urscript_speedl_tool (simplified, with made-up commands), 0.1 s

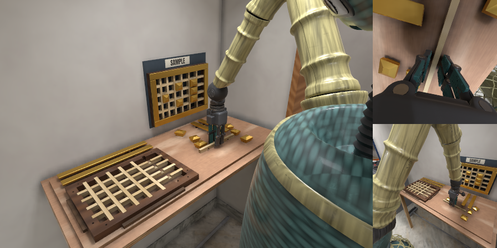R 122 491 912, 0 100 -1, 63 0 -77, 26. Camera 533, -1 41 91, 100 3 0

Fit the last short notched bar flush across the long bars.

speedl(in_tool([0.000, 0.000, 0.000, 0.00, 0.00, 0.00]), a=5)
rq_move(254)
